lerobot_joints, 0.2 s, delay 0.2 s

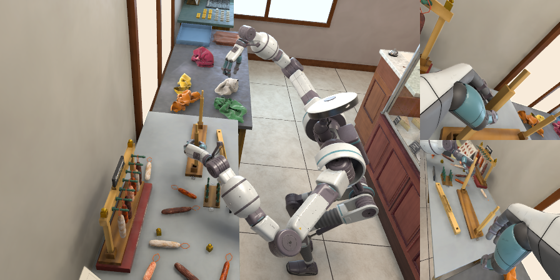R joints -23 107 95 92 115 -89 -19, 657 -454 344, 0 0 -100, 70 72 0, 37, tips 22 29 153, 30 87 155, 6 86 154. L joints 95 51 -41 105 89 -43 66, 821 115 219, 0 -94 -33, -100 0 0, 15, tips 22 -38 153, 30 -74 155, 6 -73 155. Torso joints 275. Base. Camera 758 1468 1332, 0 -78 -62, -100 -6 8
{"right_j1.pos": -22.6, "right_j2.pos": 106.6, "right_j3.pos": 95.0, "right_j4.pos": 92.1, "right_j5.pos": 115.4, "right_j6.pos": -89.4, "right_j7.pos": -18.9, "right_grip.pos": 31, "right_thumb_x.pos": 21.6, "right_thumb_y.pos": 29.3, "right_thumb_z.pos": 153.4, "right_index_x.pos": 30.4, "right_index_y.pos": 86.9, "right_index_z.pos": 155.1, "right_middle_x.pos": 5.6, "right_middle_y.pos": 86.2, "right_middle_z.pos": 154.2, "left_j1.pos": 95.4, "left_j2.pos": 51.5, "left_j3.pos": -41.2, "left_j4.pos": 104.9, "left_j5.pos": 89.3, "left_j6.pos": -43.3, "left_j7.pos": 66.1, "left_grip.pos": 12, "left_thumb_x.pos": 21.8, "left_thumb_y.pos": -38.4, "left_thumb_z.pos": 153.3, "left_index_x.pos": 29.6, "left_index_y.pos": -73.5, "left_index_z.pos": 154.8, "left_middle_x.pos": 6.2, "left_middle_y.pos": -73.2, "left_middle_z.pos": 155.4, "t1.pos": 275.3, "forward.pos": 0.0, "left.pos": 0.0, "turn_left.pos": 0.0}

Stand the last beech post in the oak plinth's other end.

{"right_j1.pos": -22.6, "right_j2.pos": 106.6, "right_j3.pos": 95.0, "right_j4.pos": 92.1, "right_j5.pos": 115.4, "right_j6.pos": -89.5, "right_j7.pos": -18.9, "right_grip.pos": 31, "right_thumb_x.pos": 21.8, "right_thumb_y.pos": 29.4, "right_thumb_z.pos": 153.4, "right_index_x.pos": 30.3, "right_index_y.pos": 86.9, "right_index_z.pos": 155.1, "right_middle_x.pos": 5.7, "right_middle_y.pos": 86.2, "right_middle_z.pos": 154.2, "left_j1.pos": 95.0, "left_j2.pos": 51.6, "left_j3.pos": -41.2, "left_j4.pos": 105.3, "left_j5.pos": 87.8, "left_j6.pos": -42.1, "left_j7.pos": 66.6, "left_grip.pos": 0, "left_thumb_x.pos": 24.0, "left_thumb_y.pos": -59.5, "left_thumb_z.pos": 147.1, "left_index_x.pos": 29.4, "left_index_y.pos": -60.1, "left_index_z.pos": 150.2, "left_middle_x.pos": 6.3, "left_middle_y.pos": -64.8, "left_middle_z.pos": 152.2, "t1.pos": 275.3, "forward.pos": 0.1, "left.pos": 0.2, "turn_left.pos": 0.0}
